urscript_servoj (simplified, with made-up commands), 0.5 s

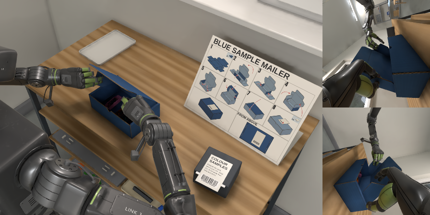R joints 46 70 -51 127 96 -27 -63, 453 -142 131, 65 34 -68, -10 92 37, 70, tips 15 4 124, 23 89 125, 6 89 125, -10 40 66, -21 39 59. L joints 35 61 -55 123 44 1 -43, 492 86 127, 90 -34 -29, 22 90 -39, 0, tips 13 -42 119, 25 -49 125, 7 -55 128, -10 -43 55, -22 -42 50. Torso joints 332. Base. Camera -131 -680 999, 54 41 -73, 60 -80 0
right: servoj([0.8080, 1.2141, -0.8852, 2.2229, 1.6745, -0.4659, -1.0987])
right: rq_move(69)
right: set_thumb([0.015, 0.004, 0.124])
right: set_index([0.023, 0.089, 0.125])
right: set_middle([0.006, 0.089, 0.125])
right: set_ring([-0.010, 0.040, 0.066])
right: set_little([-0.021, 0.039, 0.059])
left: servoj([0.6196, 1.0692, -0.9522, 2.1521, 0.7720, 0.0154, -0.7519])
left: rq_move(255)
left: set_thumb([0.013, -0.042, 0.119])
left: set_index([0.025, -0.049, 0.125])
left: set_middle([0.007, -0.055, 0.128])
left: set_ring([-0.010, -0.043, 0.055])
left: set_little([-0.022, -0.042, 0.050])
set_torso([0.332])
set_base([0.000, 0.000, 0.0000])

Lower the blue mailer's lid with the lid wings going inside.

right: servoj([0.8096, 1.2133, -0.8857, 2.2223, 1.6713, -0.4666, -1.0954])
left: servoj([0.3491, 0.8970, -0.6256, 2.1958, 0.6787, -0.1991, -0.8044])
left: set_thumb([0.024, -0.073, 0.100])
left: set_index([0.018, -0.031, 0.116])
left: set_middle([0.004, -0.029, 0.111])
left: set_ring([-0.011, -0.044, 0.055])
set_base([0.000, 0.000, 0.0002])
